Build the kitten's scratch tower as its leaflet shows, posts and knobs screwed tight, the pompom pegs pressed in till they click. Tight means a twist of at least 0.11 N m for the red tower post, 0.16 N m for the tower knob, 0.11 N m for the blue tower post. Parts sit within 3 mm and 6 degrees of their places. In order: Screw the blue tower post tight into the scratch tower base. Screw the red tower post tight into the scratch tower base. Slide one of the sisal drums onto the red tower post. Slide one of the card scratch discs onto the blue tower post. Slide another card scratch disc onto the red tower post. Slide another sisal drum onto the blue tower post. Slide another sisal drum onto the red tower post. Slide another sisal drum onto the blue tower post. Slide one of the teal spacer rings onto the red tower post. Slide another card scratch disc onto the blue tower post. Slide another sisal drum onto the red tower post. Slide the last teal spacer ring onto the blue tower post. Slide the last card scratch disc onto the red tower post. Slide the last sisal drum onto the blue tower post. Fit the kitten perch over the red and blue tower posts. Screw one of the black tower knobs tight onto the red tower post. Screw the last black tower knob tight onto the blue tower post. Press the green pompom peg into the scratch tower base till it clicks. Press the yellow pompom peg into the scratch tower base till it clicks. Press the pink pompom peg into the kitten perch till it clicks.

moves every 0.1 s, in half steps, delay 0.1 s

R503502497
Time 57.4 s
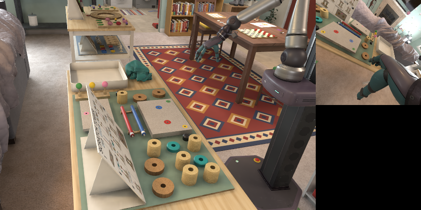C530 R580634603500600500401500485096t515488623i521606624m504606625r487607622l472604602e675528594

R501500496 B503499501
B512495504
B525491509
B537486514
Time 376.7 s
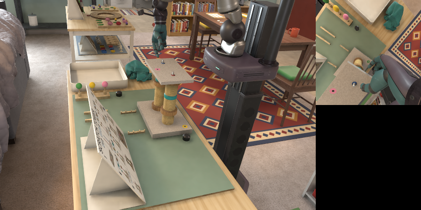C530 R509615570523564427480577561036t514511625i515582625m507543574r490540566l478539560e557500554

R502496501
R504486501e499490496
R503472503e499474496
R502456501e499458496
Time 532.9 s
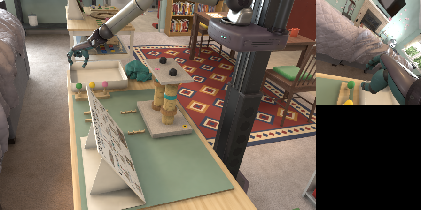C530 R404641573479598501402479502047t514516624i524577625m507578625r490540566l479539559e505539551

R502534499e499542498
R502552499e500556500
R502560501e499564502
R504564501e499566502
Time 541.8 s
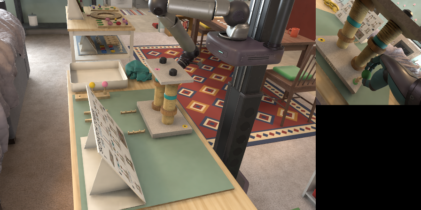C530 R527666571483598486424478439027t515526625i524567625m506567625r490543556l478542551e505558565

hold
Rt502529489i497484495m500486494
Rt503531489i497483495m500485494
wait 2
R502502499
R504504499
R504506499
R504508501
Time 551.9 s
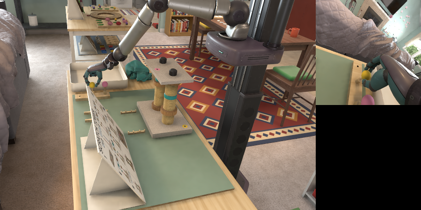C530 R420671578479598501402479503026t515524624i524565626m506566625r490541557l478541552e505554562

Re508498570
Re512498565
Rr499501499e510506563
Re513508561
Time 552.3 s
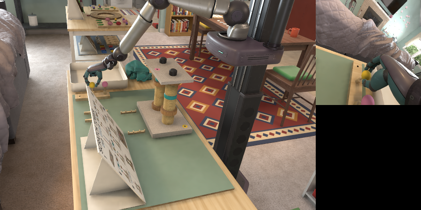C530 R420671578479598500402479503026t515524624i524565626m506566625r490542556l478542551e506553574

Re513512559
R502488499e512504549
R502464499e513474530
R502432499
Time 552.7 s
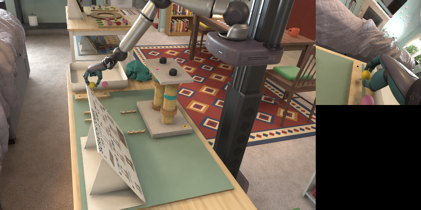C530 R420670578479598500402479503026t515524624i524565626m506566625r490542556l478542551e509554584

R502406499
R504392501
R504388501
R509386496
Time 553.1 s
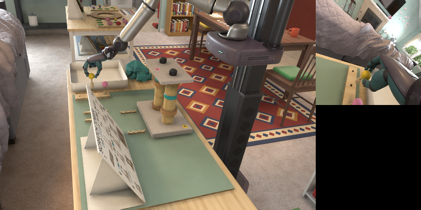C530 R420655578479598500402479503026t515524624i524565626m506566625r490542556l478542551e511542585

R528386489500498500500
R547386479500496500500
R562386475500494500500
R569386473500492500500
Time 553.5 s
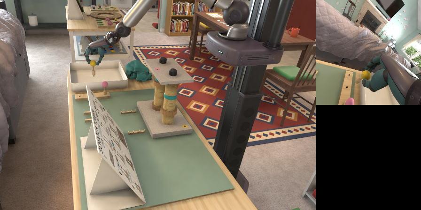C530 R425635576478598500402478501026t515524624i524565626m506566625r490542556l478542551e516524584

R572386472500492500500
R572386470501492498500
R572386470501492498500
R575388468
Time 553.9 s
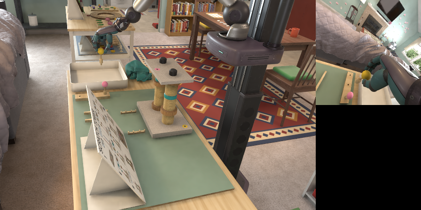C530 R437616572478598500402478497026t515524624i524565626m506566625r490542556l478542551e528505582

R580394463500494500500
R587406453
R595422440500500500500
R597442431501508498500
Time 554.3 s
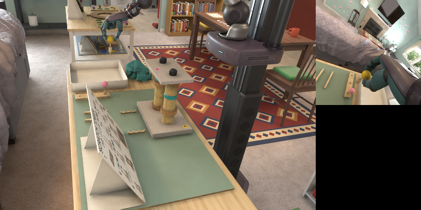C530 R450598565478598499403478494026t515524624i524565626m506566625r490542556l478542551e544489578

R597462424501512498500
R593476421501516498500
R596482420500516500500e578470403
R601486417498518499500e582476425
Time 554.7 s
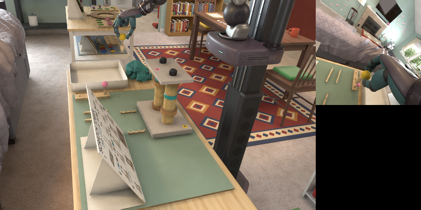C530 R467592552479598501402479501026t515524624i524565626m506566625r490542556l478542551e559480560

R606488414500518500500e581480451
R606490414500518500500e575484468
R606492414501518498500e566486485
R606494414501518498500e555490496
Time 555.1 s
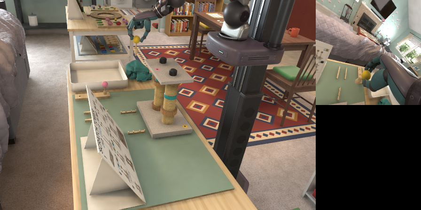C530 R484590537478597503403478511026t515524624i524565626m506566625r490542556l478542551e573476550

R606496414501520498500t501521494r500501500
R608498415501520498500
R608502415501522498500
R608506415501524498500
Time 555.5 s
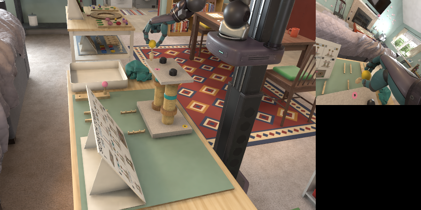C530 R502589522478598505405478523026t514524624i524565626m506566625r490543556l478542551e581474550

R609512417501528498500
R609516417501530498500
R608518419501530498500
R608522419500530500500
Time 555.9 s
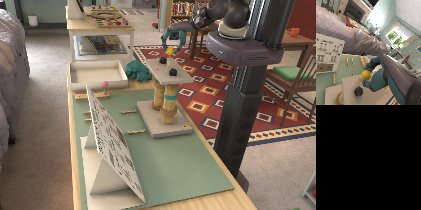C530 R521591508480598509410478538026t514524624i524565626m506566625r490543556l478542551e581475544

R607532423500532500500
R603548430500532500500
R592572444499526498500e487550387
R576596462498518499500
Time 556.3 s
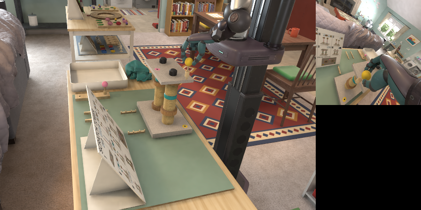C530 R539597495482598513418478553026t514524624i524565626m506566625r490543556l478542551e578480529

R556614484
R541626501
R530630510
R527632514
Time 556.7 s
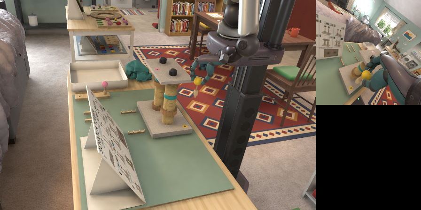C530 R549617492482598513422478558026t514524624i524565626m506566625r490543556l478542551e576490510

R525632515e502600401
R524632517e508606407
R522630518t503521494i498488496e512612414
R520624524e514612425
